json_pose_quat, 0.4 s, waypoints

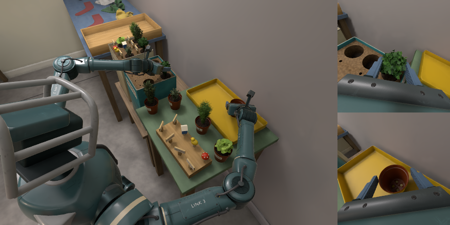R 753 -194 70, 73 43 -53, 51 -86 0, 88. L 698 235 139, 86 -4 -51, -3 -100 3, 56. Base. Camera 61 -384 770, 48 46 -75, 65 -76 -5
{"right": {"position": [0.753, -0.194, 0.070], "rotation": [0.129, -0.844, -0.231, -0.467], "gripper": 0.088}, "left": {"position": [0.698, 0.235, 0.139], "rotation": [0.020, 0.869, -0.008, 0.494], "gripper": 0.056}, "base": [0.000, 0.000, 0.000]}

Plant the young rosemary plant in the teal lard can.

{"right": {"position": [0.734, -0.192, 0.174], "rotation": [0.131, -0.843, -0.235, -0.466], "gripper": 0.095}, "left": {"position": [0.666, 0.234, 0.247], "rotation": [0.024, 0.870, -0.014, 0.492]}}
